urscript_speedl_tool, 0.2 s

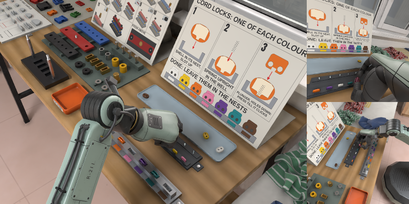R 9 665 554, -2 94 34, 100 0 7, 6, tips 22 37 128, 24 73 130, 8 52 84, -13 49 74. Base. Camera 713, -1 70 72, 100 1 0

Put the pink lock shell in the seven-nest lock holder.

speedl(in_tool([-0.035, -0.079, -0.023, -0.41, 0.67, 0.86]), a=5)
rq_move(246)
set_thumb([0.000, 0.000, 0.000])
set_index([0.000, 0.000, 0.000])
set_middle([0.000, 0.000, 0.000])
set_ring([0.000, 0.000, 0.000])
set_base([0.000, 0.000, 0.00])
